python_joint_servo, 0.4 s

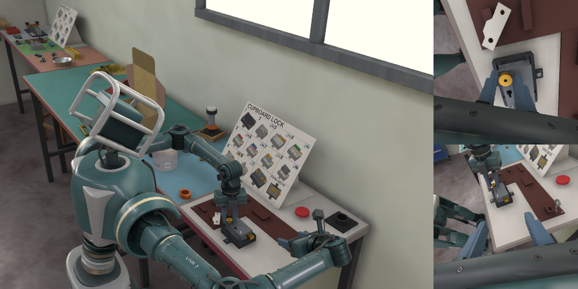R joints 70 82 -62 81 -34 90 -82, 428 -383 196, 9 86 -50, 100 -10 0, 62. L joints 90 2 -91 86 -90 89 153, 409 -78 66, 0 0 -100, 93 -36 0, 26. Torso joints 408. Base. Camera -264 -1075 1024, 46 75 -48, 86 -51 2
right.servo_j([1.224, 1.423, -1.088, 1.408, -0.598, 1.576, -1.430])
right.gripper.move(0.062)
left.servo_j([1.576, 0.029, -1.584, 1.506, -1.568, 1.560, 2.679])
left.gripper.move(0.026)
torso.move(0.408)
base.move(0.000, 0.000, 0.000)

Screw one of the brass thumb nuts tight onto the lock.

right.servo_j([1.227, 1.422, -1.087, 1.406, -0.599, 1.579, -1.426])
left.servo_j([1.570, 0.029, -1.573, 1.506, -1.575, 1.569, 2.864])
left.gripper.move(0.016)
torso.move(0.406)
